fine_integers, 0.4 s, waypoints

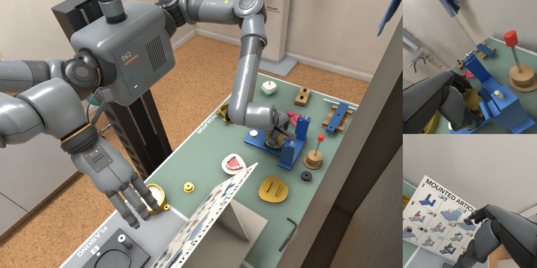R 469 -379 308, -1 0 -100, 98 -17 -1, 96, tips 17 -13 122, 29 106 123, 6 107 125, -18 107 121. L 572 94 56, -3 1 -100, 5 -100 -2, 57, tips 17 -11 123, 27 -86 124, 6 -83 124, -14 -43 56. Base. Camera 789 -472 766, -47 47 -75, 80 59 -14
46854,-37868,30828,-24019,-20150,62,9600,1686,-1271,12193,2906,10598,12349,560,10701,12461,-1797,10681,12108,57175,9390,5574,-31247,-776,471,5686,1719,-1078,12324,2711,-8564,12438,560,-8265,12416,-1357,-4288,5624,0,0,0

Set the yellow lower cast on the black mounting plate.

46952,-37954,30905,-23989,-20179,38,9600,1682,-1267,12195,2905,10593,12350,560,10697,12462,-1797,10676,12109,57215,9376,5659,-31283,-631,334,6421,1713,-541,12325,2774,-9102,12438,560,-8768,12427,-1335,-4196,5707,0,0,-1
